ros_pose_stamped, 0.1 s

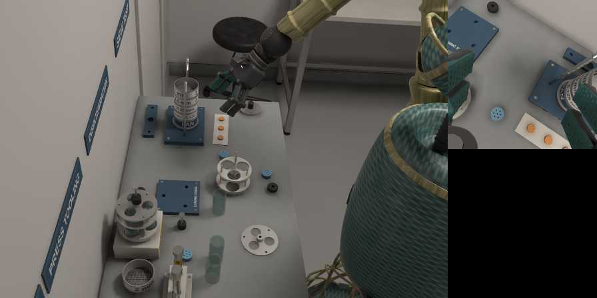R 636 -81 1022, 46 44 -77, 68 -73 0, 100. Camera 187 951 1868, 28 -68 -68, -90 -44 7
pose: {position: {x: 0.6359, y: -0.0811, z: 1.0221}, orientation: {x: -0.875, y: -0.346, z: -0.313, w: 0.125}}
gripper: {position: 0.0999}

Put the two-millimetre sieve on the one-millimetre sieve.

pose: {position: {x: 0.6369, y: -0.0774, z: 1.0214}, orientation: {x: -0.874, y: -0.349, z: -0.315, w: 0.125}}
